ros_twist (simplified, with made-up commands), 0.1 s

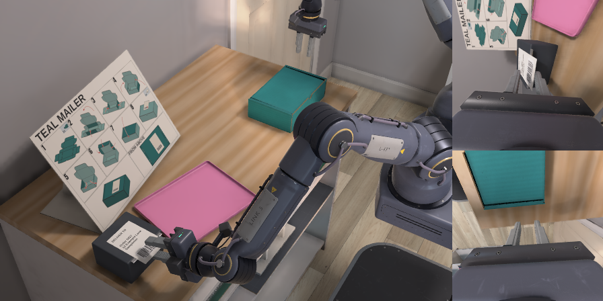R 576 -220 123, 3 0 -100, 100 -1 3, 28. L 483 667 88, 93 0 -37, -37 0 -93, 30. Base. Camera -83 1233 1040, 42 -63 -65, -83 -55 0

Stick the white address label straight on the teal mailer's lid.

right_twist: {linear: {x: 0.000, y: 0.000, z: 0.000}, angular: {x: 0.00, y: 0.00, z: 0.00}}
right_gripper: {position: 0.028}
left_twist: {linear: {x: 0.000, y: -0.005, z: -0.002}, angular: {x: 0.00, y: 0.00, z: 0.00}}
left_gripper: {position: 0.000}
cmd_vel: {linear: {x: 0.000, y: 0.000}, angular: {z: 0.00}}
